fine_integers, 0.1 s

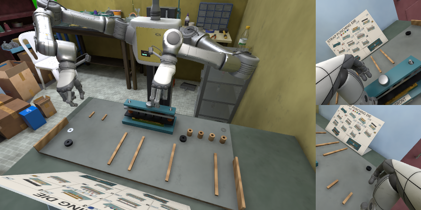R 660 -185 93, 1 18 -98, 97 22 5, 31, tips 14 16 126, 17 78 123, 6 47 81, -11 43 71. L 603 173 144, 0 -2 -100, -100 1 0, 50, tips 13 -18 134, 25 -84 135, 7 -84 136, -11 -43 68. Base. Camera 1085 298 517, -75 -20 -63, -27 96 2
66047,-18512,9336,-18854,-23726,-2271,3058,1366,1586,12576,1690,7802,12321,649,4725,8068,-1104,4315,7132,60303,17281,14447,21969,-22286,235,4981,1316,-1762,13408,2527,-8350,13524,694,-8375,13555,-1076,-4337,6753,0,0,0

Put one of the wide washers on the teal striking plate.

69231,-18386,7744,-19035,-24230,-1871,2181,1512,2377,12244,1675,7641,12354,629,4730,8102,-1105,4347,7061,59336,22699,14894,21366,-22259,980,4945,1302,-1735,13401,2528,-8344,13524,689,-8311,13555,-1077,-4381,7051,-5,3,2
